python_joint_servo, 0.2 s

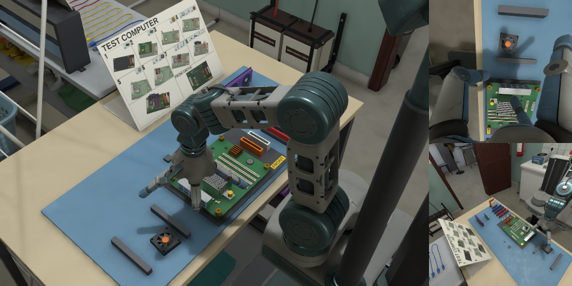R joints -94 86 3 124 -2 53 50, 347 213 145, 0 2 -100, 75 -66 -1, 67, tips 0 -43 157, 124 0 138, 0 43 158, -124 0 138. Torso joints 579. Base. Camera -167 724 1070, 46 -52 -72, -75 -66 1
arm.servo_j([-1.634, 1.498, 0.052, 2.167, -0.027, 0.917, 0.874])
arm.gripper.move(0.067)
arm.move_thumb(0.000, -0.043, 0.157)
arm.move_index(0.124, 0.000, 0.138)
arm.move_middle(0.000, 0.043, 0.158)
arm.move_ring(-0.124, 0.000, 0.138)
torso.move(0.579)
base.move(0.000, 0.000, 0.000)

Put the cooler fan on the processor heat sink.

arm.servo_j([-1.706, 1.439, 0.203, 2.077, -0.065, 0.834, 0.718])
arm.move_thumb(0.000, -0.043, 0.158)
